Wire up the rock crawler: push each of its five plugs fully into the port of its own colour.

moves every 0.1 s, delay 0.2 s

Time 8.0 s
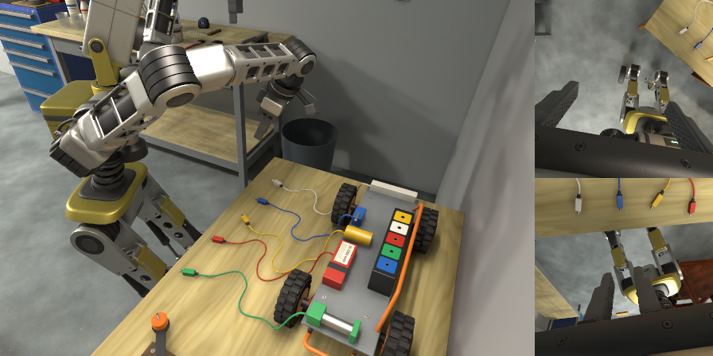C537 R495612442460591513468500405026e460552391 L477558516500600500493500400110e424535553

R501551495505506511500e515537490
R501550496505506511500e514538494
R501549497505506510500e513544493
R501546498505505509500e512545496
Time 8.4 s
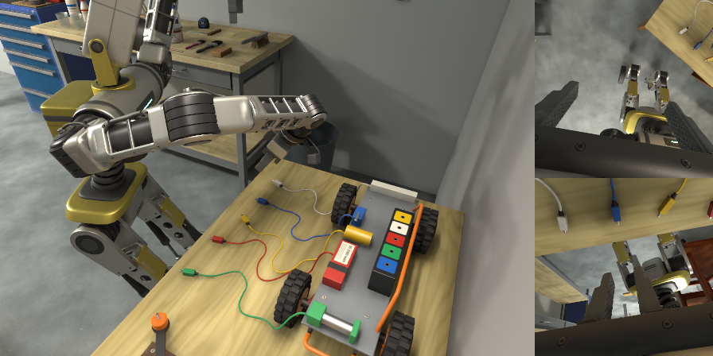C537 R495635440447582523460500409026e468569385 L477558516500600500493500400110e424535553

R500537499504504508500e508535500
R500527500503503506500
R500514500
R500504500
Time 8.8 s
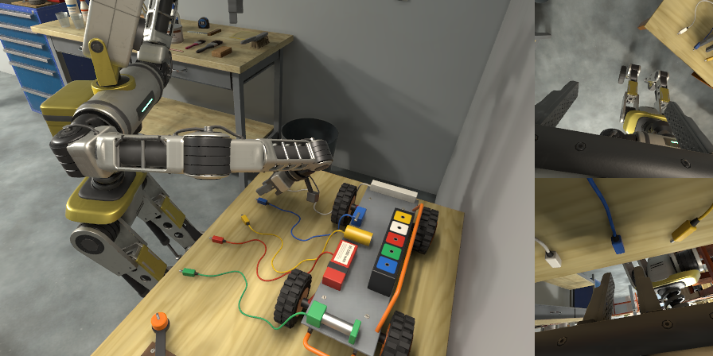C537 R495653439438572532453500412026e473586384 L477558516500600500493500400110e424535553

hold
hold
R500509500
R500517500
